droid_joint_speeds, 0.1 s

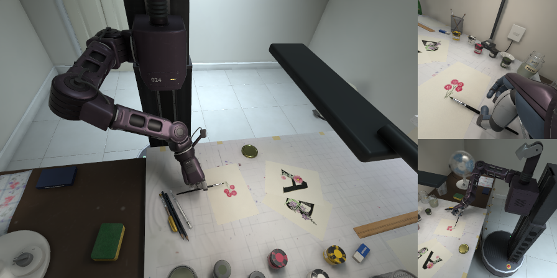R joints 96 13 -121 108 -143 50 -55, 479 101 48, -4 36 -93, 100 10 -1, 9, tips 14 23 90, 15 54 91, 5 36 62, -8 34 55, -18 33 50. Torso joints 564. Camera 816 5 650, -65 18 -74, 19 98 8

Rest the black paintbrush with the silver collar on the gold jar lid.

[0.00, 0.00, 0.00, 0.00, 0.00, 0.00, 0.00, 0.92, 0.000, -0.065, 0.016, -0.013, 0.076, 0.020, -0.003, -0.001, 0.027, 0.000, -0.007, 0.014, 0.010, -0.003, 0.018, 0.000]
